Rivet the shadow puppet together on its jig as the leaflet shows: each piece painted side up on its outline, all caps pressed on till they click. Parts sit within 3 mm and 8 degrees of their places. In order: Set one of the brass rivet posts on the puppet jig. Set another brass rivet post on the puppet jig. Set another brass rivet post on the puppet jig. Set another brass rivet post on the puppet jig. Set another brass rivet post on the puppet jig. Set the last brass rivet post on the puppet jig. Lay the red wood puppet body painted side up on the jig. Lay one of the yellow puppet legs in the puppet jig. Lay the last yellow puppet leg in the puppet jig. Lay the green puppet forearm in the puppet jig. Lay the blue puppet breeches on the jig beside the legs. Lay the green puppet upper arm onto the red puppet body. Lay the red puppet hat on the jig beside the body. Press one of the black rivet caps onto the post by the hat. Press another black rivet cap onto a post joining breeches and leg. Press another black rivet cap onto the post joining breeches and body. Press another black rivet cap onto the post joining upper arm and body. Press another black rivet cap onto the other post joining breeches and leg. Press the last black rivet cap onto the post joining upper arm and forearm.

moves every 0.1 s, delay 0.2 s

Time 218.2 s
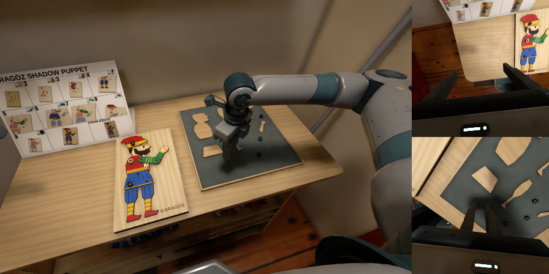C549 R528633348500600500566500575024e616565340 L372577314500600500596500528128e341535238 E484549

R557508516500508499500
R544511512500507499500
R529510508
R516506504501503500500
R508503501
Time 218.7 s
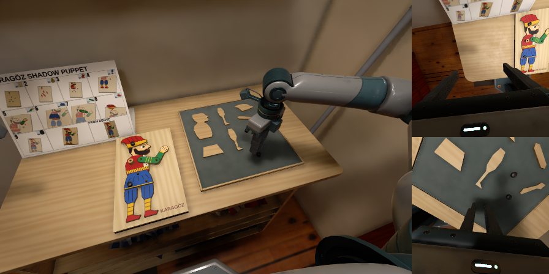C549 R551635355500600499573501568024e632563328 L372576314500600500596500528128e341535239 E484549

hold
hold
hold
R500505499
R500511499
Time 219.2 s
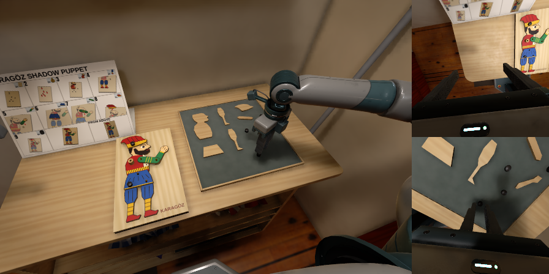C549 R554637356500600500575500567024e634563326 L372577314500600500596500528128e341535239 E484549

R500517499
R500519500
R500517500
R500514499
R500508499500500500500
